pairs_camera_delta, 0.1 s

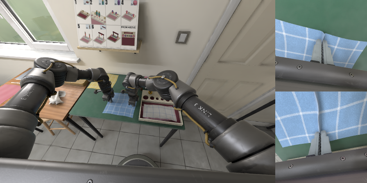R -36 113 772, 0 66 75, 15 -74 66, 3. L -232 85 797, 0 66 75, 15 -74 65, 2. Base. Head 3 49. Camera 1447, 0 -66 -75

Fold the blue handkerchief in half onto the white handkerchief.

R: position x=+1 y=+1 z=+3 rotation rx=+0.0 ry=+0.1 rz=-0.1 grip=-3 | L: position x=-1 y=+2 z=+3 rotation rx=-0.1 ry=+0.0 rz=+0.0 grip=-2 | base forward=+0 left=+0 turn_left=+0.0
